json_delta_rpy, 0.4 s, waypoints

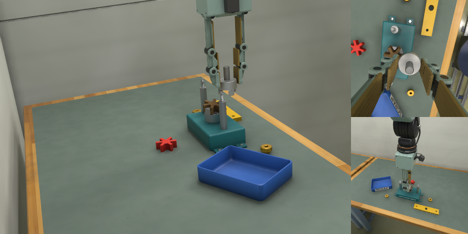R 735 -68 162, 1 0 -100, -100 0 -1, 49. Camera 1197 1045 510, -25 -90 -35, -95 30 -10

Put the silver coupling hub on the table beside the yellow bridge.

{"arm": {"position": {"x": -66.0, "y": -0.5, "z": -70.4}, "rotation": {"roll": 0.1, "pitch": 0.8, "yaw": 0.0}, "grip": 0.23}}
